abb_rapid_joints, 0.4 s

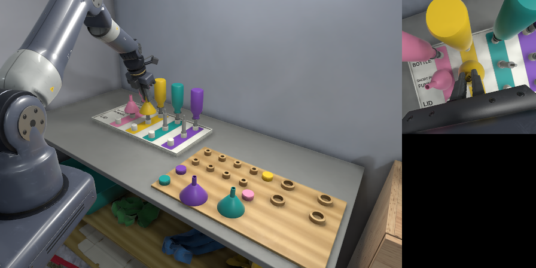R joints 0 61 57 -11 43 -151, 719 -27 895, 32 -13 -94, -38 -93 0, 13. Torso joints 535. Base. Camera -334 -432 1326, 87 14 -47, 18 -98 4
MoveAbsJ [-0.1,61.2,57.3,-10.7,43.0,-151.0], vmax, fine, tool0;
g_MoveTo 13.1;
Set_torso [534.9];
Set_base [0.0,0.0,0.0];

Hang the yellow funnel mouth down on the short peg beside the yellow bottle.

MoveAbsJ [-0.1,63.1,57.4,-11.2,40.9,-150.5], vmax, fine, tool0;
g_MoveTo 11.5;
